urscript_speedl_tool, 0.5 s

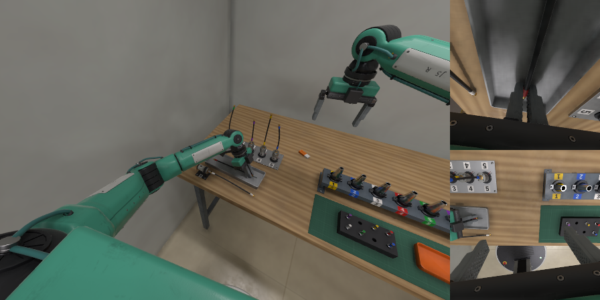R 355 303 457, 0 100 0, 95 0 -32, 110. L 121 641 494, 42 86 -28, 54 1 84, 7. Camera 662, 0 70 72, 100 0 0

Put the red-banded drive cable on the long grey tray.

speedl(in_tool([0.000, 0.000, 0.000, 0.00, 0.00, 0.00]), a=5) # right
rq_move(0) # right
speedl(in_tool([0.000, 0.000, -0.001, 0.00, 0.00, 0.00]), a=5) # left
rq_move(194) # left
